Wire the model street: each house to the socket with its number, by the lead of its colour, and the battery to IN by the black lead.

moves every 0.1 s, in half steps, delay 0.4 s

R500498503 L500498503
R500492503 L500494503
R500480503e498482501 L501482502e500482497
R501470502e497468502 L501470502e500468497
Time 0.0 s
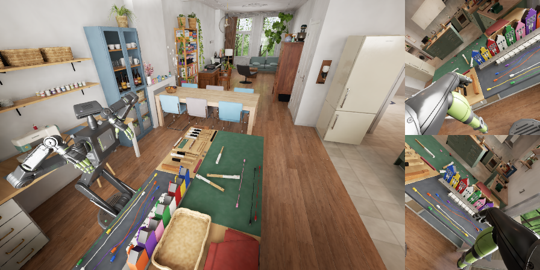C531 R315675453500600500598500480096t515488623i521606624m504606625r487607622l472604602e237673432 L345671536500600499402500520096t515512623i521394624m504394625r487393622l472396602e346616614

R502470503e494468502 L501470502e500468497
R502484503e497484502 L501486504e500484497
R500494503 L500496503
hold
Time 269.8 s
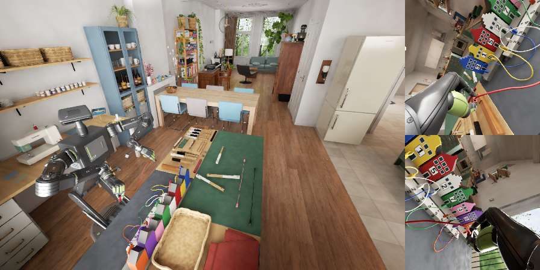C531 R366721434514586451589467469001t514535624i516558626m507545563r490543556l478542551e308657401 L397722527533591526415517550001t509465624i516444626m507455563r490457557l478458551e376659599

R499528493535536470500 L495530471461480515500
R498528491535536470500 L494532469460480517500
R498526491535534470500e485532494 L494532469460480517500e500530503
R499526493535534470500e485530494 L492532471458480515500e495546504
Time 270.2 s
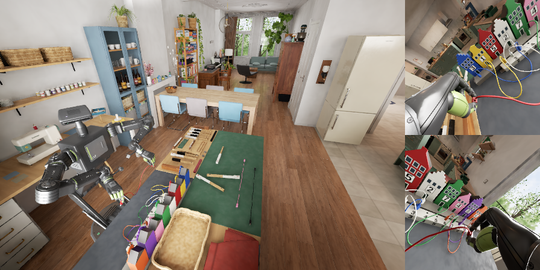C531 R367727433523593471570463439001t514535624i516558626m507545563r490543556l478542551e306665398 L395730519521598501407520532001t509465624i516444626m507455563r490457557l478458551e376668600

R501528492535534470500e485534494 L492532471460482514500
R501530492536534471500e486538498 L493536472461482515500t503485495i503515494m500500499r499500499
R509522493532530472500e493526501 L495528474463482514500t503487496i503514495
R525520493527526476500 L491526476469484512500
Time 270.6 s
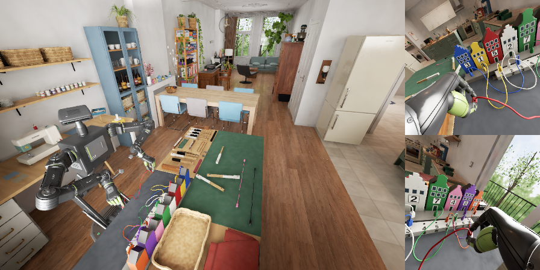C531 R368733431537592487542471414001t514535624i516558626m507545563r490543556l478542551e303674396 L394737511511596474402515512001t509465624i516444626m507455563r490457557l478458551e376677601

R549512492520520484500 L495518484477488510500i501513495
R571506493514514489500e526530517 L497510490485492507500
R593498492508506494500t503514496i503485495e541526526 L499504496
R605496494t503517494i503482493e557508534 L499500498497500500500
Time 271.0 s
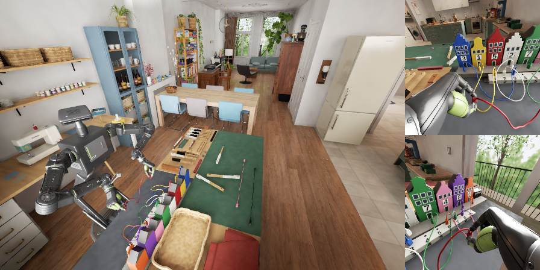C531 R370739430554584499515489402001t514535624i516558626m507545563r490543556l478542551e300681395 L393744504507586449400506495000t508465624i517444626m507455563r490457556l478458551e374688602

R604498497500500500500t503519493i503480492e564500539
R594508500t503522491i504477490e557506539
R572524501t504524490i505474489e545518538
R547538501t504526489i506472487e533522532
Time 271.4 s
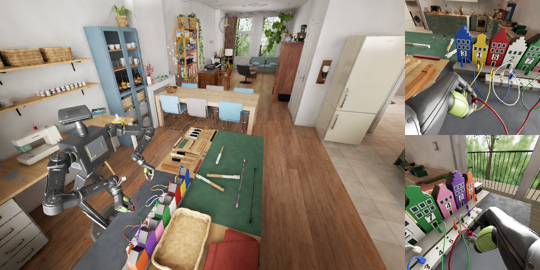C531 R385741428561579502503500400001t514535624i516558626m507545563r490543556l478542551e306686399 L392747501507579439401500488001t508465624i516444626m507455562r489457556l478458551e373694601

R524544501e521522524
R506542501t504526488
R498534501t504523490i505476489
R498522501t502515495i503483494m500501499r500501500
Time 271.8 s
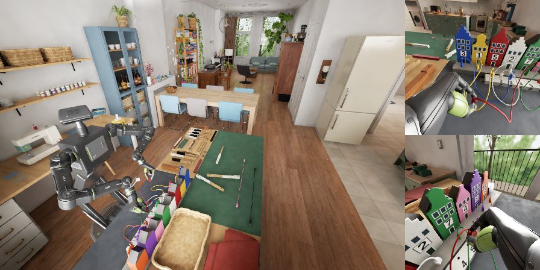C531 R406744428561579502502500400000t515536624i516558626m507545563r490543556l478542551e317688407 L392747501507579439401500489001t508465624i516444626m507455562r489457556l478458551e373694601

Rt502511496i502486495
Rt502512496
hold
hold
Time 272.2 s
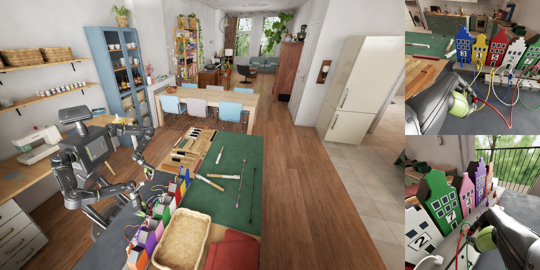C531 R409753428561579502503500400000t515536624i516558626m507545563r490543556l478542551e320692411 L392747501507579439401500489001t508465624i516444626m507455562r489457556l478458551e373694601

R497498500
hold
hold
hold
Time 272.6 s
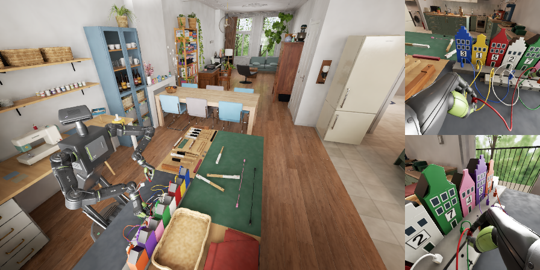C531 R409755428561579502503500400001t515535624i516558626m507546562r490543556l478542551e320693411 L392747501507579439401500489001t508465624i516444626m507455562r489457556l478458551e373694601

hold
hold
L497498500
hold
L497498500
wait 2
R497504502
R494512502
R493510501e494520502
R493502501e490520500
R493498498
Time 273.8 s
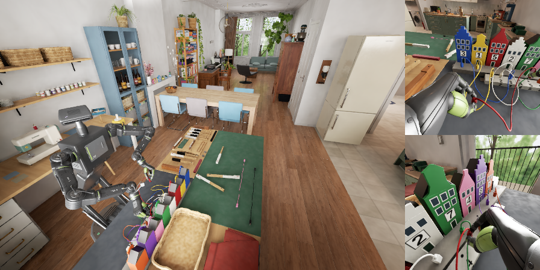C531 R409755428561579502503500400001t515535624i516558626m507546562r490543556l478542551e320693411 L392747501507579439401500489001t508465624i516444626m507455562r489457556l478458551e373694601

R493496498
hold
hold
hold
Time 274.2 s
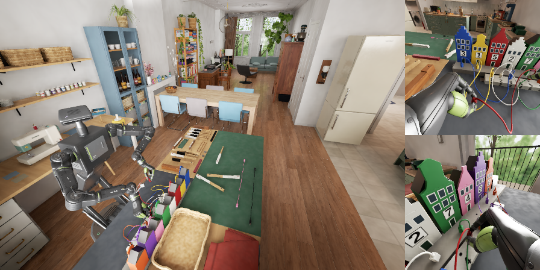C531 R408757428561579502503500400001t515535624i516558626m507546562r490543556l478542551e319696411 L392747501507579439401500489001t508465624i516444626m507455562r489457556l478458551e373694601

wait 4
R498500501
R498504501
R498508501
R498508501
R497510500t501512497i503485495
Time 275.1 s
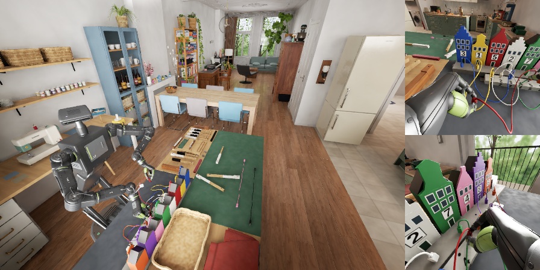C531 R407757428561579502503500400001t515535624i516558626m507546562r490543556l478542551e318696411 L392747501507579439401500489001t508465624i516444626m507455562r489457556l478458551e373694601

R496514501t501515495i503482493
R496518501t501518494i503480492
R497520502t502521492i504477490
R497520502t502523491i505475489
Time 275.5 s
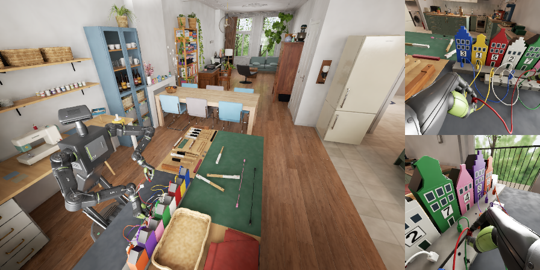C531 R407758428562579502503500400001t515535624i516558626m507546562r490543556l478542551e318697411 L392747501507579439401500489001t508465624i516444626m507455562r489457556l478458551e373694601

Rt502526489i506473487
Rt502527489i506472486
hold
R498502501
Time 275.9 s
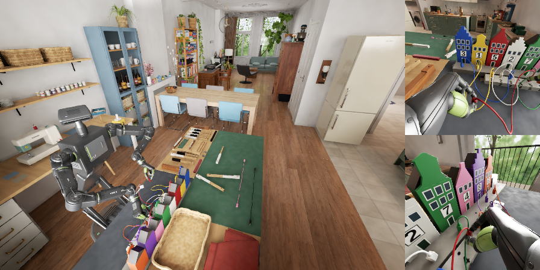C531 R407759428562578501503500400001t516535624i516557626m507546562r490543556l478542551e318698412 L392747501507579439401500489001t508465624i516444626m507455562r489457556l478458551e373694601

R498496501
R500496500
hold
R498496501t502524490i505474488
Rt502523491i505475489
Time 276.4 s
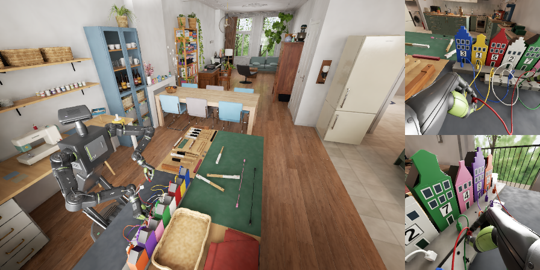C531 R407760428562579502503500400001t516535624i516557626m507546562r490543556l478542551e318699412 L392747501507579439401500489001t508465624i516444626m507455562r489457556l478458551e373694601

Rt501515495i503483494
Rt501512496i503485495
Rt500511496i502487495m500499501
Rt500504498i501494497m500500502r500500503l500499501
Rt499497500i499503499m500499506r500496506l500499505
Rt499495500i499507499m500499507r500497508l501498505
Rt500495501i499507500
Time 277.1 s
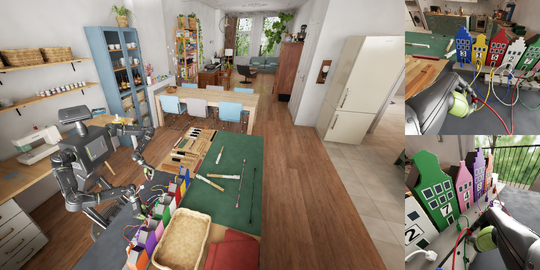C531 R407760428561579502503500400001t516535624i516558626m507546562r490543556l478542551e318698412 L392747500507579439401500489001t508465624i516444626m507455562r489457556l478458551e373694601

Rr500500504l500500502
Rt500499500i500501500m499500502l500500502
Rm499500502
R497498500m500500502r500500501l500500502
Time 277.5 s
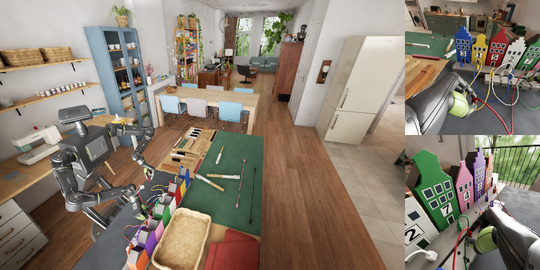C531 R407760428561579502503500400007t515531624i515562625m507544569r490540563l478540556e318698412 L392747501507579439401500489001t508465624i516444626m507455562r489457556l478458551e373694601

R494496499m500500502
R490490500m500500502l501500501
R484482500
R474468500m500500501l501499501e488480482 L497494500
R459452499 L497488500
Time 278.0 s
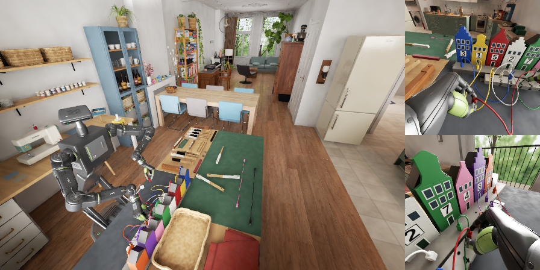C531 R407760428561579502503500400010t515529624i515565625m506544572r490540566l478540558e318698412 L392747501507579439401500489001t508465624i516444626m507455562r489457556l478458551e373694601

R446446497500496500500 L502482496500496500500
R438448493500488500500 L508478488500492500500
R440456486500478500500 L519478475500488500500
R445468479500466500500 L529482462500482500500
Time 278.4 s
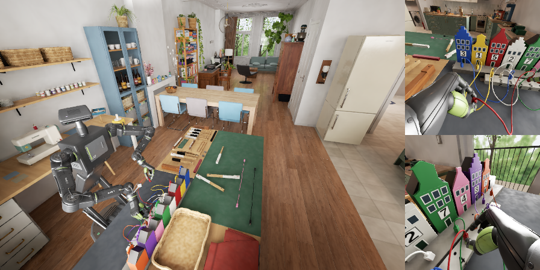C531 R403755427562579502503500400010t515529624i515565625m506544574r490540566l479539560e316696409 L392747500507579439401500489001t508465624i516444626m507455562r489457556l478458551e373694601

R452482474500456500500e403462452 L540486451500476500500e520500423
R455492472500448500500 L545490441500470500500e519502408
R459498471500444500500 L550490437500468500500t505485495i502514495e513506403
R460500473500444503500 L553492438500470500500t506482494i503516494e506506404
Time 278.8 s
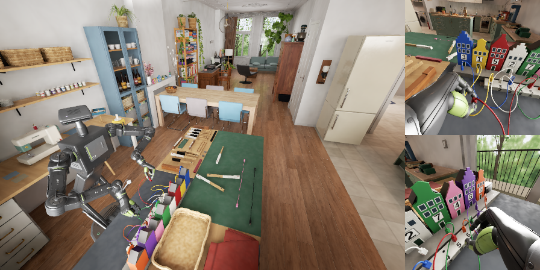C531 R391744425561579509515500401010t515529624i515565625m506544574r490540566l479539560e304690399 L396742497511579439402500482001t508465624i516444626m507455562r489457556l478458551e375693597

R466498476498450501500 L560492440500474500500t506479493i503519492e501500408
R474498483500460500500 L567492442500478500500t506477491i503522490
R481496489500472500500 L575496446500484500500t507475490i505525488
R489496496500484500500 L578504451499492498500t508473489i505527487
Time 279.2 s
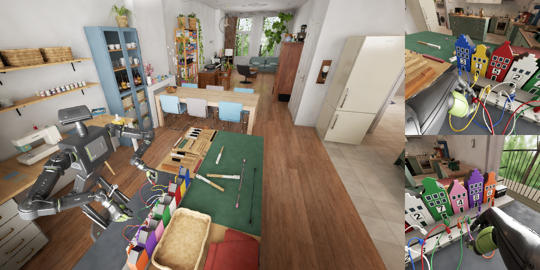C531 R381743420553579531551500414010t515529624i515565625m506544574r490540566l479539560e283683390 L407741484524579443408499461000t508465623i516444626m507455562r489457556l478458551e378694579

R496496498 L570516460499496498500i502525488e487502442
L552530472t513475490i503524488e486504450
L533538484t515474490
R498498504 L513544494t516475491i503524487
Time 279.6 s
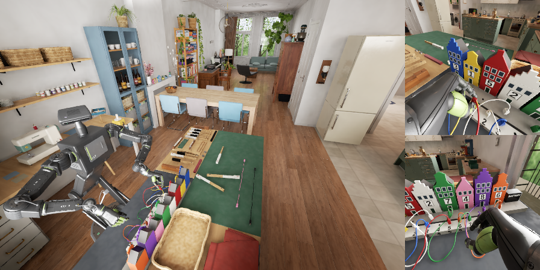C531 R376743416543579544572500430010t515529624i515565625m506544574r490540566l479539560e271678388 L422740471531579448415499448000t504462622i518445625m507455562r489457556l478458551e378694561

L503538500
L500528503t516478493i503522489
L500514503t515487497i501514494
L498506504t515490499i500510496
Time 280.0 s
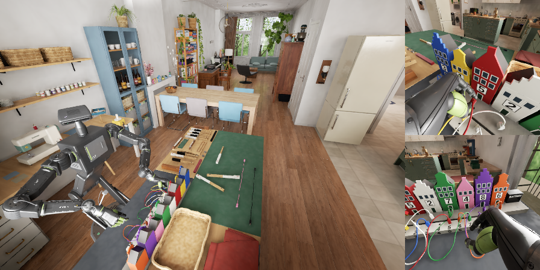C531 R376743416542579545572500431010t515529624i515565625m506544574r490540566l479539560e270678388 L433747466532579448415500447000t501461621i518448625m507455562r489457556l478458551e375695551

Li501510496
hold
hold
hold
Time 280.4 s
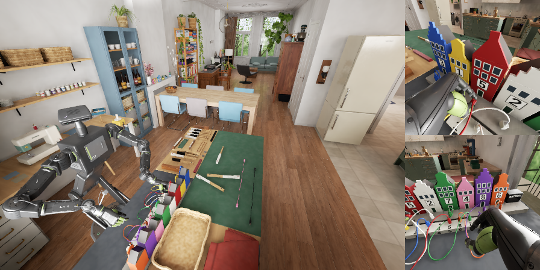C531 R375743416542579545572500431010t515529624i515565625m506544574r490540566l479539560e270678388 L433753465532579448415500447000t500462622i517448625m507455562r489457556l478458551e374699549

hold
Lt506484496
R498498504
L498496504
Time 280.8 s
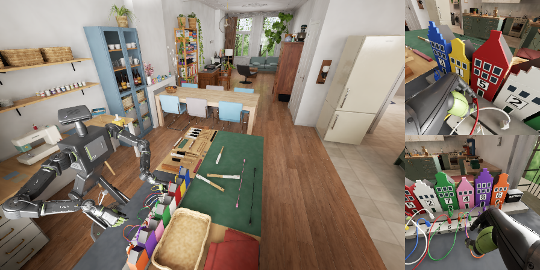C531 R375743416542579545572500431010t515529624i515565625m506544574r490540566l479539560e270678388 L433753466532579448415500447001t507466624i516446626m507455562r489457556l478458551e374699549

hold
R500496503 L500496503
hold
L500498503
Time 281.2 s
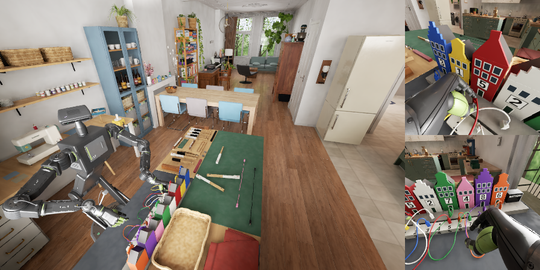C531 R375743416542579545572500431010t515529624i515565625m506544574r490540566l479539560e270678388 L433753466532579448415500447001t507466624i516446626m507455562r489457556l478458551e374699549

L500500503499500506500t505483495i502514495
L502502503499500511500
L504502505500500513500
L504502505500500513500
Lt506485496i503515494
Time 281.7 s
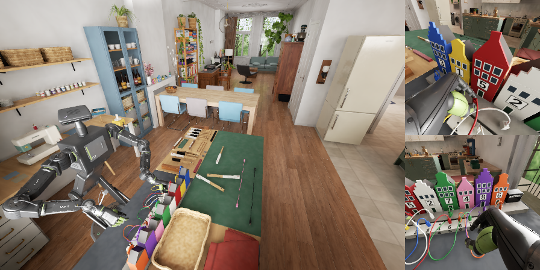C531 R376743416542579545572500431010t515529624i515565625m506544574r490540566l479539560e270678388 L433753466532579448415500447001t507466624i516446626m507455562r489457556l478458551e374699549

Lt511483495
hold
hold
hold
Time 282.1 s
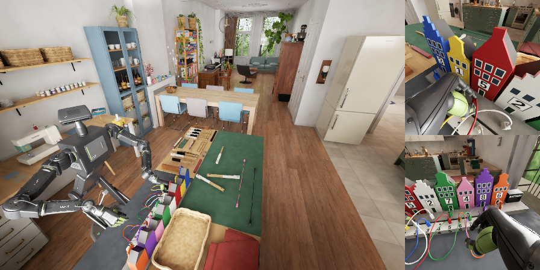C531 R376743416542579545572500431010t515529624i515565625m506544574r490540566l479539560e270678388 L434754466525581447416491447000t505465624i516446626m507455562r489457556l478458551e374699549

hold
L498496501500500510500
L500496500499500518500
L503496500499500521500
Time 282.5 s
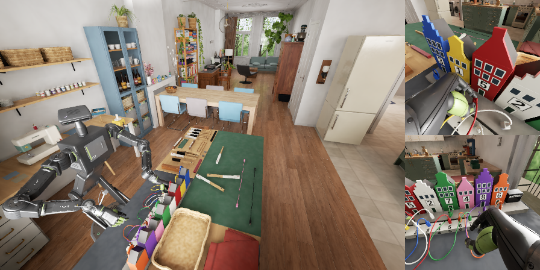C531 R376743416542579545572500431010t515529624i515565625m506544574r490540566l479539560e270678388 L434754466524581447415491447000t507465624i518446626m507455562r489457556l478458551e374698549

L501498502501502520500
L500498503500502513500
hold
hold
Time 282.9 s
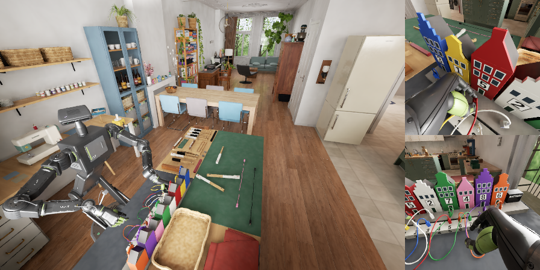C531 R376743416542579545572500431010t515529624i515565625m506544574r490540566l479539560e270678388 L434754466517583447417484447000t507465624i518446626m507455562r489457556l478458551e374698548

hold
hold
L498498504
L498500504
L498504504
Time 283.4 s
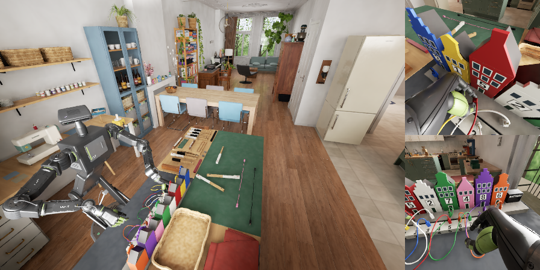C531 R376743416542579545572500431010t515529624i515565625m506544574r490540566l479539560e270678388 L434754466510584447418477448000t507465624i518446626m507455562r489457556l478458551e374697547

L498506504
L498506504
L498506504
L498510504
L497512502t509480494i502518493
L497512502t509477492i502520491
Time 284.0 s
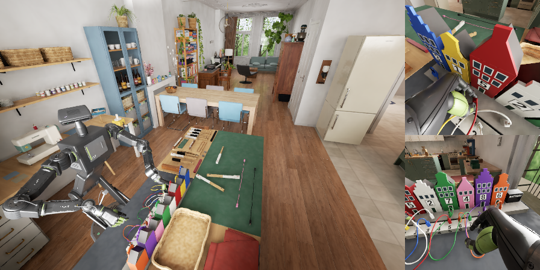C531 R376743416542579545572500431010t515529624i515565625m506544574r490540566l479539560e270678388 L433755466510584447418477448000t507465624i518446626m507455562r489457556l478458551e373697547

Lt508475491i499522489
Lt509475490i496523488
Lt513473489i503527486
Lt516470488i505526486
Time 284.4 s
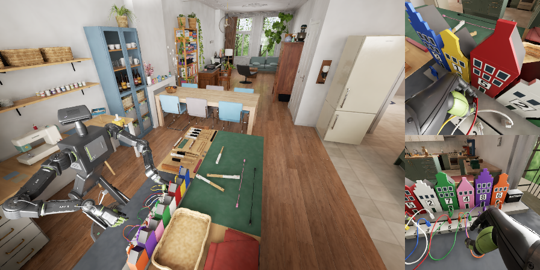C531 R375743416542579544572500431010t515529624i515565625m506544574r490540566l479539560e270678388 L433757466511584447418477448000t509465624i522447626m507455562r489457556l478458551e373698547

hold
hold
hold
L500502503
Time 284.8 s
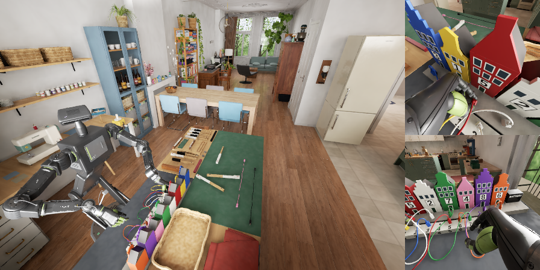C531 R376743416542579545572500431010t515529624i515565625m506544574r490540566l479539560e270678388 L433757466510584447418477448000t501463623i518450624m507455562r489457556l478458551e373698546

L502502503t519475492i503518490
L506502501t519478494i503515492
Lt518480495i502513494
L506502501t519481495i502512494
